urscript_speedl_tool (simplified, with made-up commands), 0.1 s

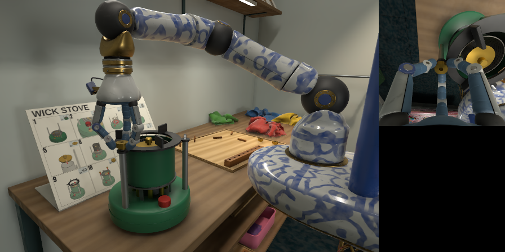R -148 168 497, 0 100 -1, 88 1 48, 25, tips 0 -21 147, 17 10 147, -18 11 147. Base. Camera 394, 0 25 97, 100 -1 0

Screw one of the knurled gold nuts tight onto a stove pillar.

speedl(in_tool([0.000, 0.000, 0.000, 0.02, 0.01, 1.99]), a=5)
rq_move(240)
set_thumb([0.000, 0.031, -0.019])
set_index([-0.037, -0.023, -0.020])
set_middle([0.042, -0.031, -0.029])
set_base([0.000, 0.000, 0.00])
